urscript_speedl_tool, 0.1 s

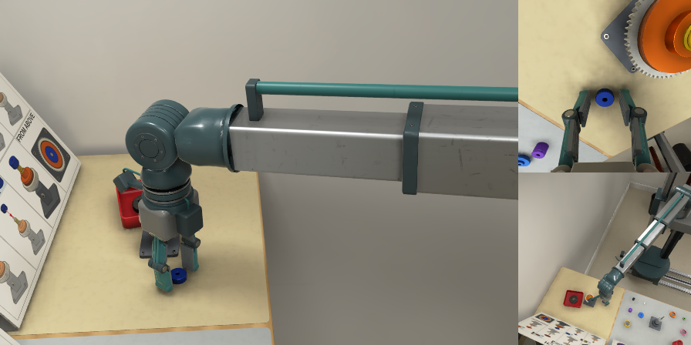R -128 618 699, 1 100 0, 61 -1 79, 42. Camera 634, -1 54 84, 100 1 0

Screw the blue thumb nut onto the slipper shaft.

speedl(in_tool([0.000, 0.000, 0.000, 0.00, 0.00, 0.00]), a=5)
rq_move(250)
